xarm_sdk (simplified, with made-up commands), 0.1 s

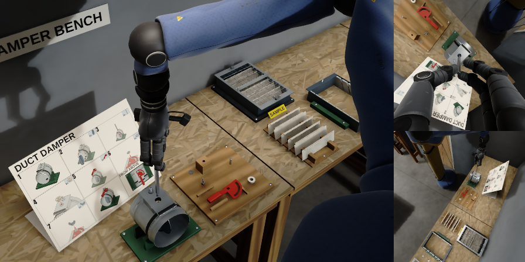R 700 -384 1244, 0 0 -100, -43 91 -1, 3, tips 0 -13 176, 15 18 178, -15 7 175. Base. Camera 135 191 2086, 44 -58 -68, -79 -61 0
arm.set_servo_cartesian([700.3, -384.4, 1244.2, -179.7, 0.0, -154.8])
arm.set_gripper_position(14)
arm.move_thumb(0.0, -12.8, 176.5)
arm.move_index(15.2, 17.7, 178.4)
arm.move_middle(-15.2, 6.7, 175.0)
base.move(0.0, 0.0, 0.0)

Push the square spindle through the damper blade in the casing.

arm.set_servo_cartesian([701.7, -382.7, 1237.1, -179.2, -0.3, -154.3])
arm.set_gripper_position(0)
arm.move_thumb(0.0, -1.9, 171.8)
arm.move_index(15.2, 18.2, 178.3)
arm.move_middle(-15.2, -8.7, 167.4)
